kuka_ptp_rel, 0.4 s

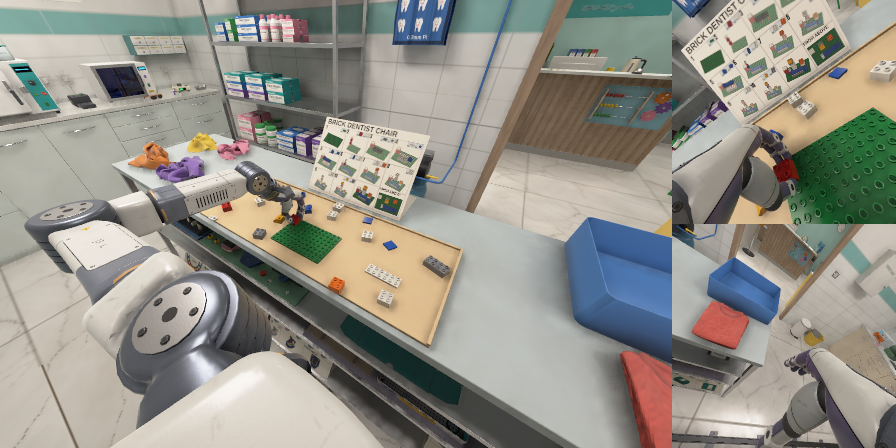R joints -50 80 99 115 94 -100 15, 351 -486 308, 0 0 -100, 100 0 0, 96, tips 15 -12 123, 21 106 124, 4 106 125, -13 107 122, -28 104 102. L joints 102 114 -107 103 79 -47 13, 376 633 44, 3 -4 -100, -94 -34 -2, 25, tips 15 -27 123, 23 -67 125, 6 -68 125, -10 -43 56, -22 -42 51. Torso joints 653. Base. Head 52 39. Camera 103 67 516, 48 61 -63, 78 -62 0

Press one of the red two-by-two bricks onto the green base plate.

R: PTP_REL {A1 -0.04, A2 0.13, A3 -0.04, A4 0.01, A5 -0.04, A6 0.04, A7 0.12}
L: PTP_REL {A1 -0.29, A2 -0.26, A3 -0.78, A4 -0.41, A5 -0.36, A6 1.49, A7 -0.94}
L: GRIP(10.2)
